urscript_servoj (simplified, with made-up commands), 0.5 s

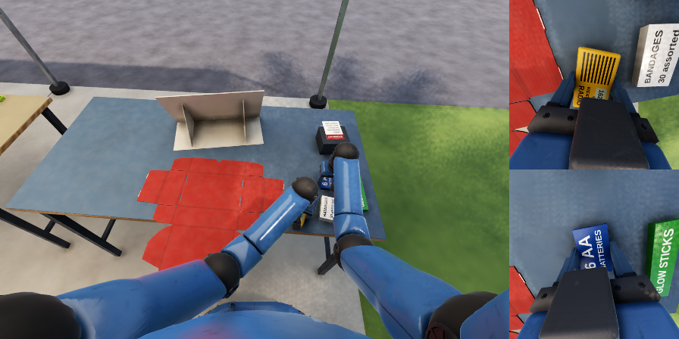R joints 9 24 73 0 -85 -4, 622 -300 801, 20 -3 -98, -8 -100 1, 56. L joints -45 26 71 -4 -85 18, 481 -167 805, 19 -10 -98, -45 -89 0, 66. Torso joints 669. Base. Head 0 54. Camera 102 -1 1585, 59 0 -81, 0 -100 0
right: servoj([0.1564, 0.4247, 1.2685, 0.0060, -1.4865, -0.0750])
right: rq_move(104)
left: servoj([-0.7857, 0.4473, 1.2431, -0.0630, -1.4904, 0.3126])
left: rq_move(77)
set_torso([0.669])
set_base([0.000, 0.000, 0.0000])
set_head([-0.0014, 0.9431])

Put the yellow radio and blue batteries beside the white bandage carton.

right: servoj([0.1566, 0.4244, 1.2687, 0.0059, -1.4848, -0.0750])
right: rq_move(120)
left: servoj([-0.7856, 0.4466, 1.2465, -0.0630, -1.4932, 0.3124])
left: rq_move(93)
set_base([0.000, 0.000, -0.0001])
set_head([0.0005, 0.9429])
